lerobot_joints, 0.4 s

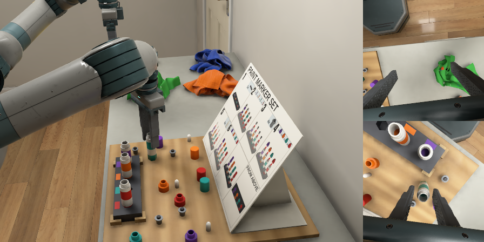R joints 113 6 -112 98 -69 69 -119, 540 61 83, 0 0 -100, -38 92 0, 44. L joints 116 68 -87 117 -68 109 -127, 456 396 243, 0 0 -100, 0 100 0, 128. Torso joints 584. Camera 496 -974 746, 12 86 -50, 99 -16 -4
{"right_j1.pos": 112.6, "right_j2.pos": 6.0, "right_j3.pos": -111.8, "right_j4.pos": 97.9, "right_j5.pos": -69.0, "right_j6.pos": 69.2, "right_j7.pos": -118.8, "right_grip.pos": 34, "left_j1.pos": 115.8, "left_j2.pos": 68.5, "left_j3.pos": -86.9, "left_j4.pos": 117.4, "left_j5.pos": -68.4, "left_j6.pos": 109.2, "left_j7.pos": -127.1, "left_grip.pos": 100, "t1.pos": 584.1}

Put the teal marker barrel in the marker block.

{"right_j1.pos": 112.5, "right_j2.pos": 5.9, "right_j3.pos": -111.9, "right_j4.pos": 97.9, "right_j5.pos": -69.1, "right_j6.pos": 69.2, "right_j7.pos": -118.8, "right_grip.pos": 3, "left_j1.pos": 115.8, "left_j2.pos": 68.5, "left_j3.pos": -86.9, "left_j4.pos": 117.4, "left_j5.pos": -68.4, "left_j6.pos": 109.2, "left_j7.pos": -127.1, "left_grip.pos": 100, "t1.pos": 584.1}
